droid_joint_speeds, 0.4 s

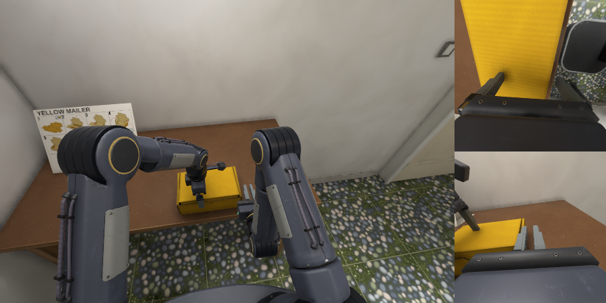R joints -16 68 -14 134 12 -101 -1, 482 -150 121, 99 -1 -14, -2 -100 -3, 12. L joints -26 53 -8 89 -21 42 -53, 512 33 92, 8 0 -100, -100 -1 -8, 110. Torso joints 569. Base. Camera 54 -11 765, 70 -10 -71, -13 -99 0

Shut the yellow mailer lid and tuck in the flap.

[0.00, 0.00, 0.00, 0.00, 0.00, 0.00, 0.00, 0.89, 0.01, 0.03, 0.00, 0.00, -0.01, -0.04, 0.00, 0.00, 0.000, 0.000, 0.000, 0.000]
